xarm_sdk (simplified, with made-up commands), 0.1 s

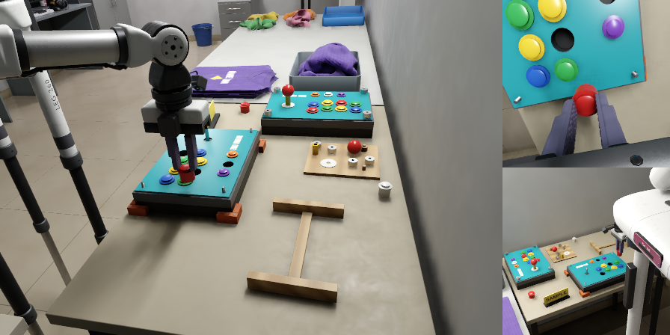R 646 -29 119, 0 -1 -100, 99 15 0, 22. Base. Camera 1004 -554 480, -33 78 -52, 93 35 -7
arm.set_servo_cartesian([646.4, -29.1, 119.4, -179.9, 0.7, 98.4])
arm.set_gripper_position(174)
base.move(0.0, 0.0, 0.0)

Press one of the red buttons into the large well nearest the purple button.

arm.set_servo_cartesian([629.7, 11.4, 121.4, -179.8, 0.4, 98.5])
arm.set_gripper_position(0)
base.move(-0.1, 0.0, 0.0)
